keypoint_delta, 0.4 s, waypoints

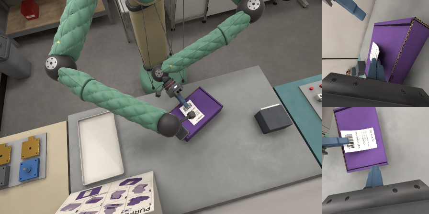R 31 813 252, 26 94 22, 66 0 -75, 0. L 59 850 389, 60 42 -68, -28 91 32, 0. Base. Camera 1802, -7 91 41, 100 8 0

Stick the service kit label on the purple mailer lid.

R563522553500500501500500501 L499509502501497499499505502 B500500500
